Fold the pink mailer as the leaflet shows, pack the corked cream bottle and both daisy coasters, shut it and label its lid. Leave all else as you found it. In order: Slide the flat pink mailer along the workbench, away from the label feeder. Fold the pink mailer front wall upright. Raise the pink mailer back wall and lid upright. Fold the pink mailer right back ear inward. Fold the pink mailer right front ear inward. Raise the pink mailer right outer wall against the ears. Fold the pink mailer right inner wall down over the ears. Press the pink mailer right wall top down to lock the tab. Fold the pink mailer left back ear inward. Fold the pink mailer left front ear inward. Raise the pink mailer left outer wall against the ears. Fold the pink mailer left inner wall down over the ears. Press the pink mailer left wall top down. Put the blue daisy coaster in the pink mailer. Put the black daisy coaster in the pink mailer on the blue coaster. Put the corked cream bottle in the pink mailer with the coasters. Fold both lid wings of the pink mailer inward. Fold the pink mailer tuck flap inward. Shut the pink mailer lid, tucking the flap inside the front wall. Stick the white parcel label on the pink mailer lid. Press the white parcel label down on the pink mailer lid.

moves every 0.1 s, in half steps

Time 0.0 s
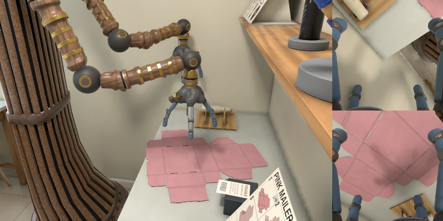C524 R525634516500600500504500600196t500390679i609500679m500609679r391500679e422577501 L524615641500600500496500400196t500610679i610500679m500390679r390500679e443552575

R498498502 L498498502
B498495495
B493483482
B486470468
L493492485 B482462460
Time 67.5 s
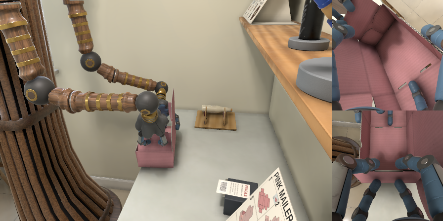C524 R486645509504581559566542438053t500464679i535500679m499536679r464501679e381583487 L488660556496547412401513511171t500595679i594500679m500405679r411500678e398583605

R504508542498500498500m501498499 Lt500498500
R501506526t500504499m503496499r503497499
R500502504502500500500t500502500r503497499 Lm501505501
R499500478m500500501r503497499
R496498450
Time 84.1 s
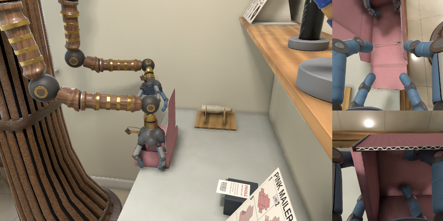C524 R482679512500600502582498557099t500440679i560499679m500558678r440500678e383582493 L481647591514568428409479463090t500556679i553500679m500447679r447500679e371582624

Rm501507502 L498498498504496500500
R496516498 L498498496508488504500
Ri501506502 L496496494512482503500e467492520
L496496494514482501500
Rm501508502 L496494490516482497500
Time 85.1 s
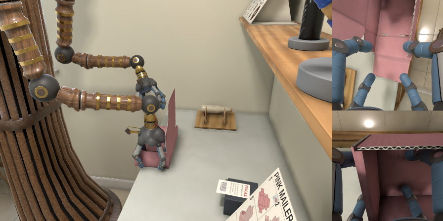C524 R482679512500600502582499557099t500441679i560500679m500559679r440500678e383582493 L482646587535580451421498439090t500555679i554500679m500445679r445500679e355578630

Ri500506501 L503494480515498481500
L503494480513500481500
L503494482513500479500
Rm501510502 L503494482513500479500
L503494482513500481500
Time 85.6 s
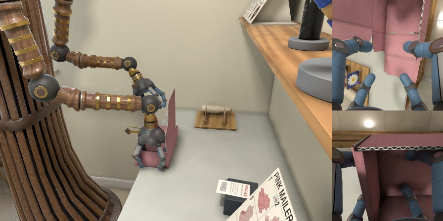C524 R482679512500600502582499557099t500441679i560500679m500559679r440500678e383582493 L484644582550578462423521440090t500555679i554500679m500445679r445500679e348575631

L505494482515498481500
Ri500506501 L503494484513498481500
L501494486509500486500
Rm501510502 L502496490506500490500
hold
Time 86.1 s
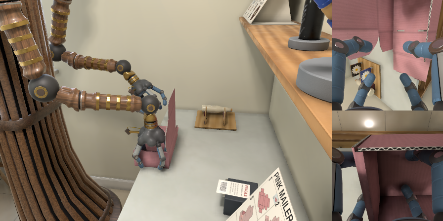C524 R482679512500600502582499557099t500441679i560500679m500559679r440500678e383582493 L485643579561574470427537443090t500555679i554500679m500445679r445500679e344574629

Rm501510502
hold
Rm501511502
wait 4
L524500493
L550500490500498500500
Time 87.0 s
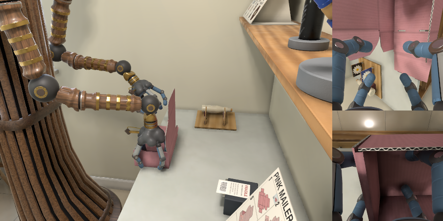C524 R482679512500600502582499557100t500441679i560501679m500560679r440500678e383582493 L487643578562573470428538443090t500555679i554500679m500445679r445500679e346575629

Ri500505500 L568500501
Rm501511502 L577500512500502502500
L579500514500512502500
Ri499504501 L577498512500524500500
L570498503500534500500
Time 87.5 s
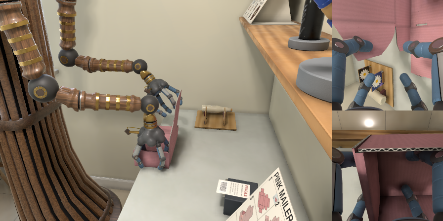C524 R482679512501600502582498557100t500441679i560501678m500560679r440500678e382582493 L506643580560573467424538447090t500555679i554501679m500445679r445500679e365581623

L558498493500534500500i501498500
L520496495500512500500
L476498505502486500500
Rm501508502 L449498516502476498500
Ri498502501 L439498523500474498500i501499501e429484533
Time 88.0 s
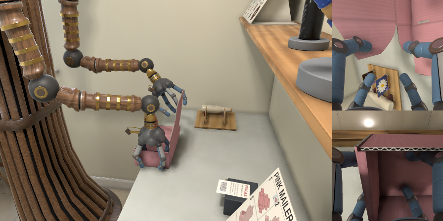C524 R482679512501600502582498557103t500441679i561502679m500563679r440500678e382582493 L510642581557573463420538454090t500555679i555500679m500445679r445500679e367582623

Rm501507502 L435500531500476500500
Rm502505501 L437504531500482502500i500501500
Ri498500501 L457514516503502512500
Rm502504501 L476522497503524524500
Ri498499501 L488522491503536530500
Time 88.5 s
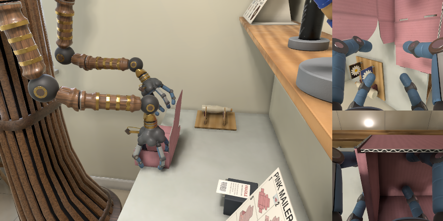C524 R482679512501600502582498557103t500441679i560502679m499563679r440500678e383582493 L496645587552579466419532451090t500555679i555500679m500445679r445500679e358579628

Rm502503501 L492522490505538532500
Rm502503501 L491522488505538532500
Ri498499502m502503502 L491520488505538532500
Rm502503502 L493520488505538532500
Rm503502502 L497518486505536530500
